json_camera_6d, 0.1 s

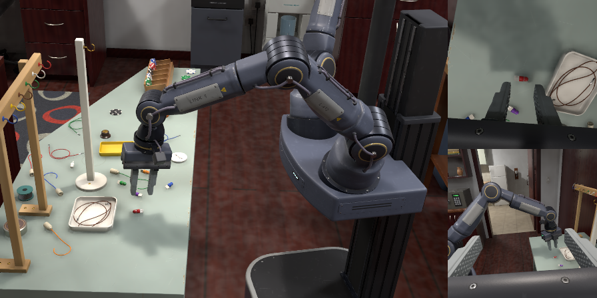R 18 -459 1669, -7 57 -82, -100 -9 2, 110. L -199 98 1449, -18 85 49, -94 0 -34, 30. Camera 924, 5 -85 -52
{"right": {"position": [0.018, -0.459, 1.669], "rotation": [0.065, -0.814, -0.577, -0.995, -0.095, 0.022], "gripper": 0.110}, "left": {"position": [-0.199, 0.098, 1.449], "rotation": [0.286, 0.526, -0.801, -0.941, -0.004, -0.339], "gripper": 0.030}}

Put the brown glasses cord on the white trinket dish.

{"right": {"position": [0.018, -0.459, 1.669], "rotation": [0.066, -0.814, -0.577, -0.995, -0.096, 0.022], "gripper": 0.110}, "left": {"position": [-0.184, 0.080, 1.428], "rotation": [0.282, 0.540, -0.793, -0.918, -0.090, -0.387], "gripper": 0.063}}
